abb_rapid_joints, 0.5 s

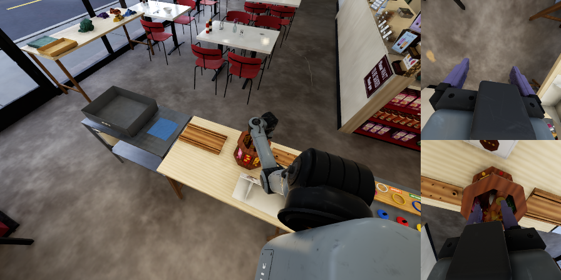R joints 0 18 59 78 72 -99 110, 139 -683 262, 0 -1 -100, 88 47 -1, 44. L joints -27 15 -20 135 -4 -96 29, 277 168 336, 18 0 -98, 0 -100 0, 94. Torso joints 744. Base. Head -66 55. Camera 190 -66 1067, 24 -52 -82, -91 -41 0
T_ROB_R: MoveAbsJ [-0.4,17.6,59.5,78.1,71.7,-99.2,109.7], vmax, fine, tool0;
T_ROB_R: g_MoveTo 44.2;
T_ROB_L: MoveAbsJ [-26.6,15.4,-19.8,135.1,-4.2,-95.5,29.1], vmax, fine, tool0;
T_ROB_L: g_MoveTo 94.0;
Set_torso [744.2];
Set_base [0.0,0.0,0.0];
Set_head [-65.9,54.9];

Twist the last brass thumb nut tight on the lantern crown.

T_ROB_R: MoveAbsJ [-10.1,14.8,70.8,85.7,67.2,-105.6,104.6], vmax, fine, tool0;
T_ROB_L: MoveAbsJ [-26.5,15.5,-19.9,135.2,-4.2,-95.5,29.3], vmax, fine, tool0;
Set_base [0.1,0.0,0.0];
